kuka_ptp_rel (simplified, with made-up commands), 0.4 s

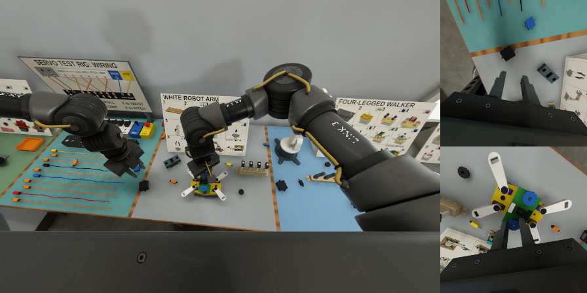R joints 89 -11 -107 99 -74 -3 164, 380 59 907, 0 0 -100, -58 81 0, 24. L joints 106 49 -127 133 -64 -8 -131, 377 325 945, 0 -1 -100, 88 -48 0, 32. Torso joints 791. Base. Head 0 55. Camera 122 0 1476, 57 0 -82, 0 -100 0

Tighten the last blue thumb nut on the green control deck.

R: PTP_REL {A1 0.00, A2 0.11, A3 0.01, A4 0.42, A5 -0.08, A6 -0.30, A7 0.51}
R: GRIP(38.7)
L: PTP_REL {A1 0.05, A2 -0.08, A3 0.02, A4 0.19, A5 -0.05, A6 -0.06, A7 0.25}
